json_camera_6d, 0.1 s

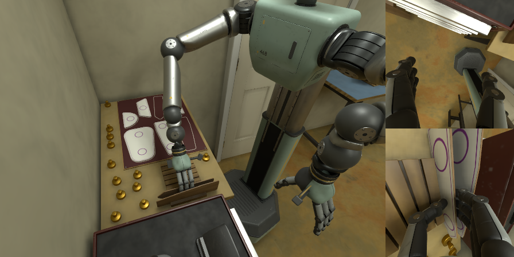R -30 248 873, 17 97 15, 26 11 -96, 3, tips 0 -13 145, 23 8 146, 0 8 146, -23 7 146. L 310 220 598, -1 73 68, -55 -57 61, 126, tips 0 76 145, 23 -74 147, 0 -74 147, -23 -74 147. Base. Camera 1676, 2 -74 -67
{"right": {"position": [-0.030, 0.248, 0.873], "rotation": [0.951, -0.202, 0.233, 0.258, 0.108, -0.960], "gripper": 0.003, "thumb": [0.000, -0.013, 0.145], "index": [0.023, 0.008, 0.146], "middle": [0.000, 0.008, 0.146], "ring": [-0.023, 0.007, 0.146]}, "left": {"position": [0.310, 0.220, 0.598], "rotation": [-0.834, 0.368, -0.410, -0.551, -0.571, 0.609], "gripper": 0.126, "thumb": [0.000, 0.076, 0.145], "index": [0.023, -0.074, 0.147], "middle": [0.000, -0.074, 0.147], "ring": [-0.023, -0.074, 0.147]}, "base": [0.000, 0.000, 0.000]}

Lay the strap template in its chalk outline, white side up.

{"right": {"position": [-0.030, 0.238, 0.863], "rotation": [0.951, -0.202, 0.233, 0.258, 0.106, -0.960], "gripper": 0.000, "thumb": [0.000, -0.002, 0.139], "index": [0.023, 0.002, 0.143], "middle": [0.000, 0.002, 0.144], "ring": [-0.023, 0.001, 0.144]}, "left": {"position": [0.310, 0.220, 0.598], "rotation": [-0.835, 0.369, -0.409, -0.551, -0.570, 0.609], "gripper": 0.126, "thumb": [0.000, 0.076, 0.145], "index": [0.023, -0.074, 0.147], "middle": [0.000, -0.074, 0.147], "ring": [-0.023, -0.074, 0.147]}, "base": [0.000, 0.000, 0.000]}
